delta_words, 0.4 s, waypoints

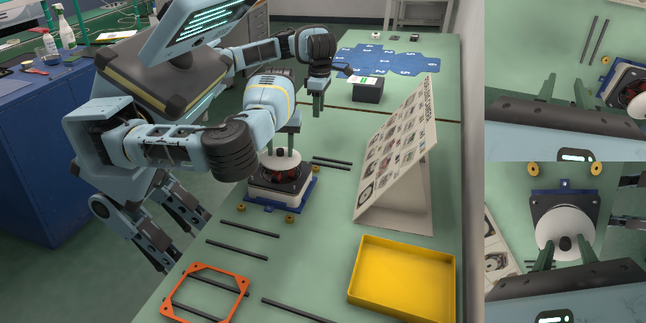R 66 566 907, 0 100 1, -98 0 21, 44. L 206 550 1116, 0 100 0, -42 0 -91, 36. Base. Camera 700, -4 55 84, 100 7 0

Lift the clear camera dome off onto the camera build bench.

R right 0 tipaway 0 close 44 L right 0
